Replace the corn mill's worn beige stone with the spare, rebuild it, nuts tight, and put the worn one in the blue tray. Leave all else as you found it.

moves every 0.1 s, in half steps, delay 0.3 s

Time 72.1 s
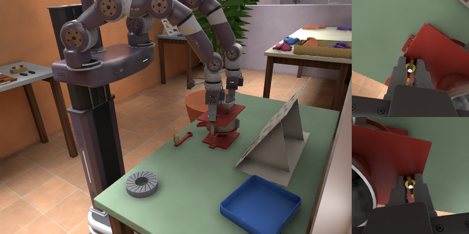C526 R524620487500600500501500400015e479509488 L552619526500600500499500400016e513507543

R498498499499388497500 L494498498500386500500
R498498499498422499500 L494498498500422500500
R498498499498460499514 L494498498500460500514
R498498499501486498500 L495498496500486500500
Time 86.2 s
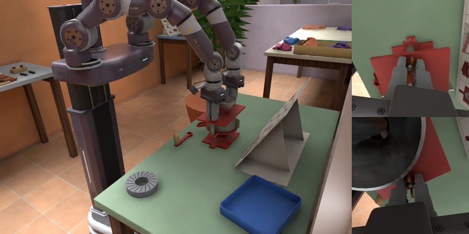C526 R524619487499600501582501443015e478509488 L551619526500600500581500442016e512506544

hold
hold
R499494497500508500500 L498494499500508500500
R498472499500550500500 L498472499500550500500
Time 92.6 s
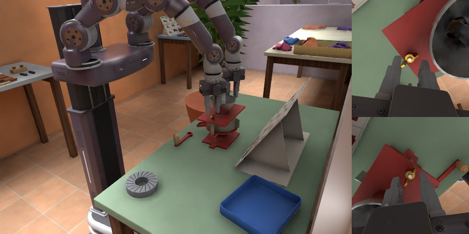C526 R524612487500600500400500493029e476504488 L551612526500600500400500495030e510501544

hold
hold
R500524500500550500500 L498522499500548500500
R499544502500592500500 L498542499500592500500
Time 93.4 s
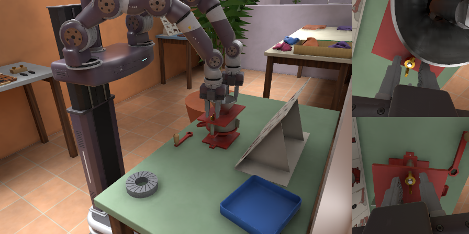C526 R524619487499600500409499541029e478509488 L551618526499600500409499543030e512506544

R498498499500500500500
R498498499500492500500 L498498499498492499500
R498498499500450500500 L498498499498450499500
R498498499500406500500 L498498499500406500500
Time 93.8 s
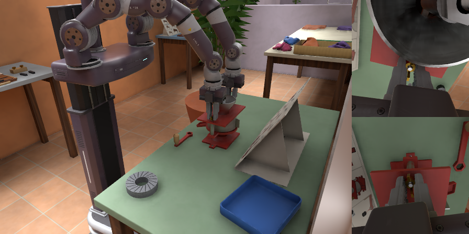C526 R524619487500600500411500545015e478509489 L551619526500600500412500548016e512506543

R498498499500384500500 L498498499500384500500
R498498499500382500500 L496498499500382500500
R498498499498380499500 L496498501500380500500
R498498499498380499500 L496498501500380500500
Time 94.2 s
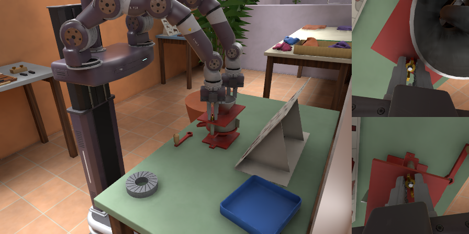C526 R524619487500600500402500479015e478509488 L551619526500600500402500482016e512506543

R498498499500382500500 L496498501500382500500
R498498499498378499500 L496498499500380500500
R498498499498380499500 L496498499500380500500
R498498499498382499500 L496498499500380500500
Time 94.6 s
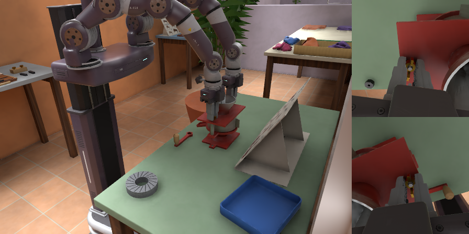C526 R524619487500600501446500416015e478509488 L551618526500600500444500417016e512506544

R497498501498380499500 L496498499500380500500
R497498501498380499500 L496498499500382500500
R497498501498378499500 L496498499500378500500
R497498501498388499500 L496498499500388500500
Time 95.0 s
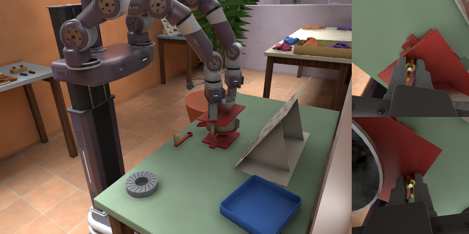C526 R524619487500600501531501405015e478509488 L551618526500600500528500404016e512506544

R497498501499422497500 L496498499500422500500
R497498501499462497514 L496498499500462500514
R497498501498486499500 L496498499500486500500
L496498499
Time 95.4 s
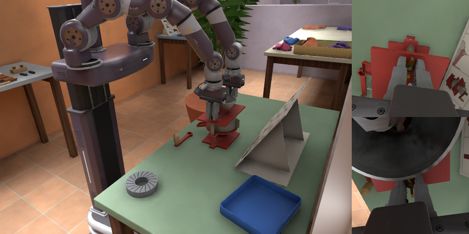C526 R524619487499600501589501455015e478509488 L551618526500600500588500453017e512506544

R498498499501500498500
R498494499501508498500 L498494499500508500500
R498472499500550500500 L498470499500550500500
R497450501500594500500 L498450499500594500500
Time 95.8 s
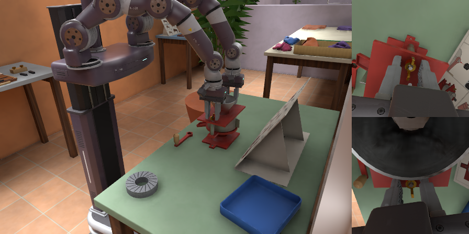C526 R524619487500600500591500458029e478509488 L551618526500600500590500456030e512506543

R496460501500616500500 L496460501500616500500
R496486501502620501500 L496484501500620500500
R498498499502620501500 L498498499500620500500
R499500497502618501500 L500500500502618501500
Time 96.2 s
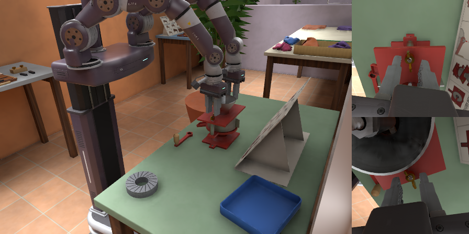C526 R524612487500600500544500410029e476504489 L551611526500600500541500409030e510501544

R498500499500620500500 L498498499502620501500
R496498501500620500500 L498498499500620500500
R496498501501620498500 L497498501500620500500
R498498499501620498500 L497498501500620500500
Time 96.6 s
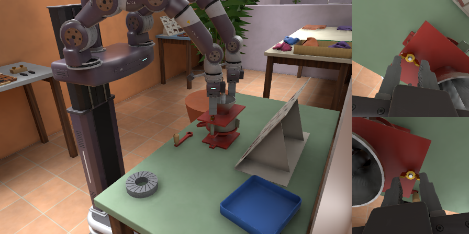C526 R524612487500600500467500406029e476504488 L551611526500600500464500407030e510501544

R498498499502618501500 L498498499500618500500
R498498499502612501500 L498498499501612498500
R498498499500570500500 L498498499501570498500
L496496499500526500500
